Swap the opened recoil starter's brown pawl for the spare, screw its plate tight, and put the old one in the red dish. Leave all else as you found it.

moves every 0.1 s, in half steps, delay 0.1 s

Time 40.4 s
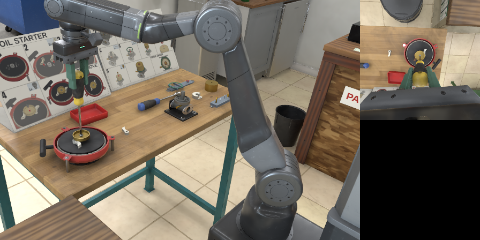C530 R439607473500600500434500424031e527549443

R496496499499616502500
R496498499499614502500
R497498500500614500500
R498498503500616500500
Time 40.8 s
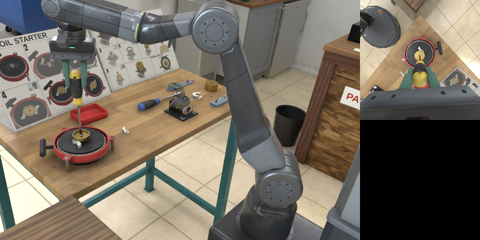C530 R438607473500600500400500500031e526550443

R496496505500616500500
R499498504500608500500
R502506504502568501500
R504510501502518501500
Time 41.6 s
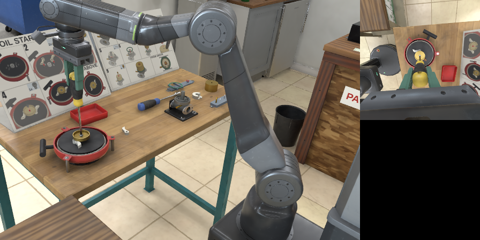C530 R437608473500600500418500558031e524551443

R508504499499382502500
R508504499500382500500
R508504499500382500500
R507504501500382500500
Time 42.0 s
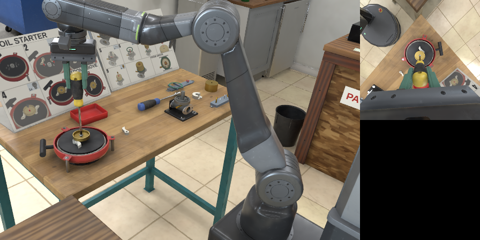C530 R438608473500600500403500476031e526550443

R507504503500382500500
R507504503500382500500
R506504505500382500500
R505504507500382500500
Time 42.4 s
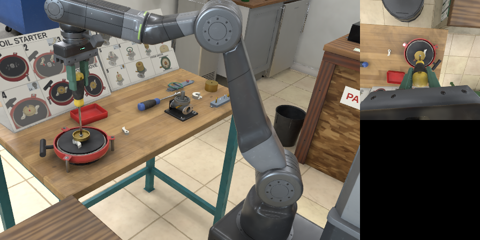C530 R440608473500600500454500411031e527549443

R502504507500382500500
R502504507500382500500
R501504506500382500500
R499504507500382500500
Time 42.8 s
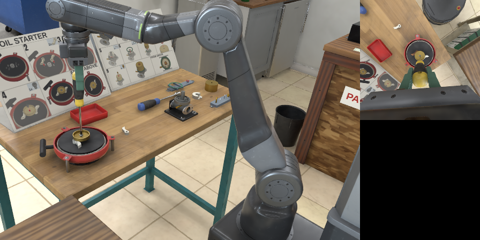C530 R440608475500600500538500407031e527549443

R498504506500382500500
R496502505500384500500
R496502502500382500500
R496502502500382500500
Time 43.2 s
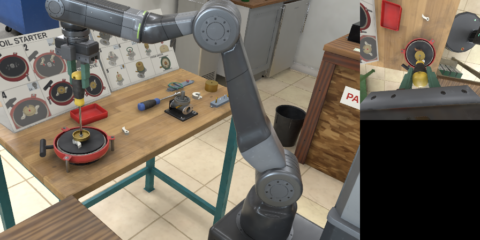C530 R439608476500600500594500467031e526550444

R496502499500382500500
R496502499500390500500
R498502499500430500500
R503502500500472500500
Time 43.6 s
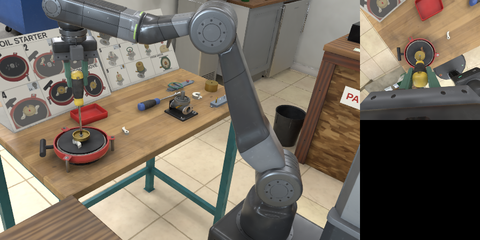C530 R438608476500600500588500548031e525551444

hold
hold
R503496500500500500500
R503492500500506500500
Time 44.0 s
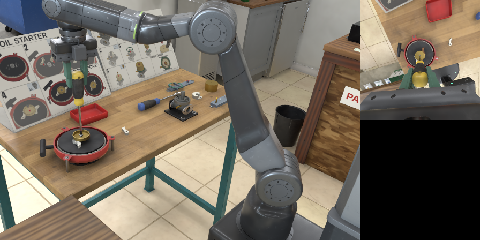C530 R437608476500600500581500558031e525551444

R506490499500542500500
R510494500500582500500
R510496500500602500500
R510498500500606500500
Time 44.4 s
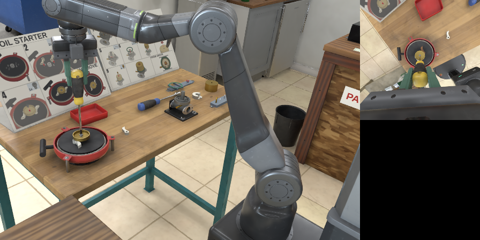C530 R438607476500600500595500531031e525551444

R508498499500606500500
R508498496500606500500
R507496495500606500500
R508498493500606500500
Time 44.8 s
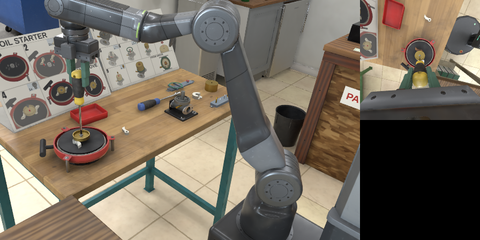C530 R439607476500600500589500455031e526550444

R507498495500606500500
R505498494500606500500
R504498495500606500500
R503498493500606500500
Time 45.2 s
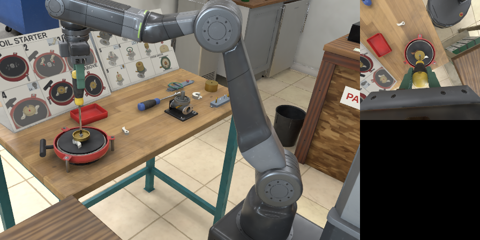C530 R440607474500600500531500405031e527549443

R502496494500606500500
R499496494500606500500
R498498496499606502500
R498500496499598502500
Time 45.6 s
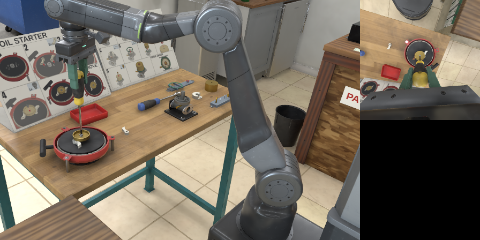C530 R440607473500600500454500411031e527549443

R502504497500562500500
R504510498500514500500
R504508501500454500500
R507504503499408502500
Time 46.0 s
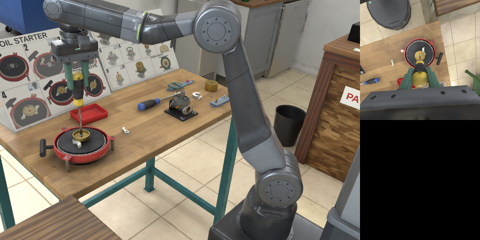C530 R439608473500600500420500440031e527549443

R506504505498386499500
R506504505500382500500
R503504505500380500500
R504504508498380499500
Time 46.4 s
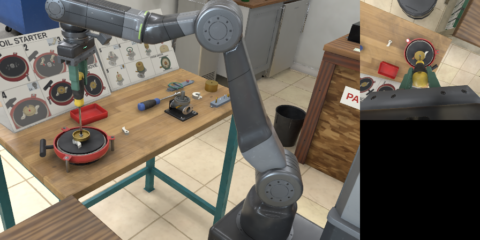C530 R440608474500600500482500402031e528549443

R501504508498380499500
R501504506500380500500
R499504504500380500500
R498504506500380500500
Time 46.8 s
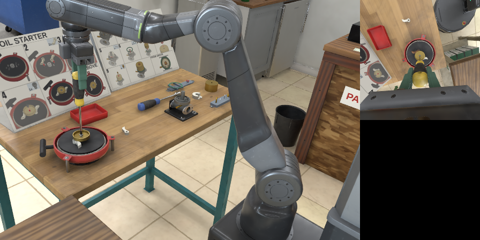C530 R440608475500600500564500423031e527549444

R496504505500380500500
R496504502500380500500
R494504501500380500500
R496504499500380500500
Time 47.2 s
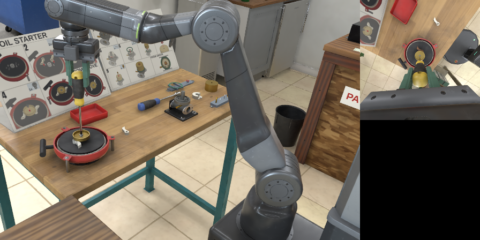C530 R438608476500600500599500511031e525550444

R496504499500380500500
R497504498500388500500
R498504499500428500500
R501504498
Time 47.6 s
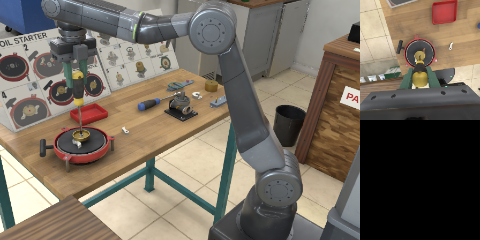C530 R437608476500600500566500575031e524551444

hold
R503504500500498500500
hold
hold
R503492500500500500508
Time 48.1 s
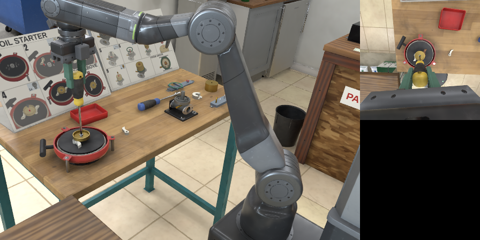C530 R437608476500600500556500583031e524551444

R503480502500502500500
R511474512502520504500
R522476523503542505500
R532486533505560509500
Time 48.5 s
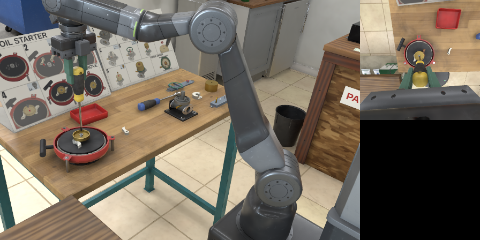C530 R438604477499600501565500576032e525551444

R534498540506572512500
R539508547504584514500
R543514552503594515500
R544516553501596518500
